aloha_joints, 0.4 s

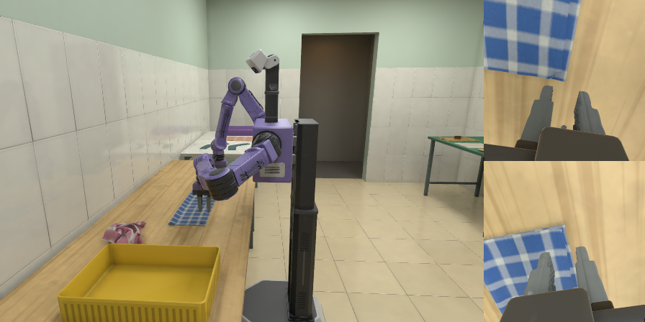R joints 151 9 1 138 -35 -15 128, 347 -250 79, 4 1 -100, -100 1 -4, 27. L joints 63 62 100 137 -75 -108 18, 341 177 79, 3 0 -100, -100 1 -3, 27. Torso joints 733. Base. Camera 69 1448 616, 8 -97 -24, -100 -8 -1
[1.097, 1.089, 1.749, 2.392, -1.315, -1.891, 0.314, 0.28, 2.637, 0.161, 0.015, 2.414, -0.608, -0.259, 2.238, 0.29, 0.733, 0.000, 0.000, 0.000]

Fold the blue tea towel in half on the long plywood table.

[1.110, 1.090, 1.751, 2.394, -1.296, -1.899, 0.318, 0.28, 2.651, 0.170, 0.017, 2.416, -0.600, -0.277, 2.236, 0.29, 0.733, 0.000, 0.000, 0.000]
